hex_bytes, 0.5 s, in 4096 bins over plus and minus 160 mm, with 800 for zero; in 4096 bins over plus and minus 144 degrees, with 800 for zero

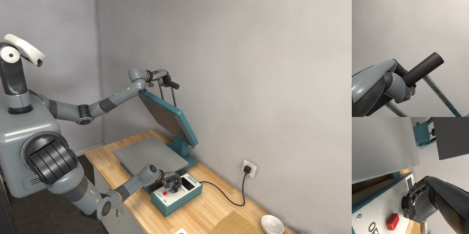R 88 936 931, 56 81 -20, 49 -12 86, 28, tips 17 26 123, 26 71 125, 6 69 125, -14 62 121. L 0 422 1218, 50 74 44, -55 67 -50, 0, tips 16 -39 121, 24 -48 123, 6 -47 120, -12 -44 118. Camera 1032, 5 46 89, 99 -10 0

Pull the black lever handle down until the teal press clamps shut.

7C181179E800800800A917E66F883D8108E182B80088681B80282880080C84E7EC800800800FFF800800800800800800800800800800800800
